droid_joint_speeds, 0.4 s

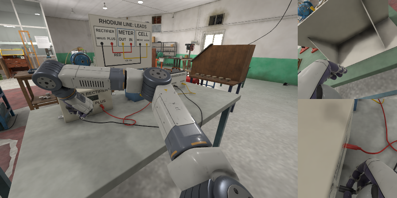R joints 118 39 -103 87 87 -106 170, 616 -274 33, 52 12 -85, -40 -84 -37, 0, tips 17 37 106, 18 58 107, 6 45 64, -10 43 57, -22 41 51. L joints 6 101 44 114 103 -97 31, 377 394 147, 0 0 -100, -100 0 0, 96, tips 15 12 123, 21 -106 124, 4 -106 125, -13 -107 122, -28 -104 102. Torso joints 358. Head -55 23. Camera 102 -75 305, 52 -76 -39, -82 -57 0

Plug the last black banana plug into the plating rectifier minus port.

[-0.01, -0.04, -0.03, -0.11, -0.02, 0.04, -0.07, 1.00, -0.002, 0.001, -0.001, 0.000, 0.000, 0.000, 0.000, 0.000, 0.000, -0.002, 0.000, -0.002, 0.000, 0.000, 0.000, 0.00, 0.00, 0.00, 0.00, 0.00, 0.00, 0.00, 0.00, 0.000, 0.000, 0.000, 0.000, 0.000, 0.000, 0.000, 0.000, 0.000, 0.000, 0.000, 0.000, 0.000, 0.000, 0.000, 0.000, 0.00, 0.00]
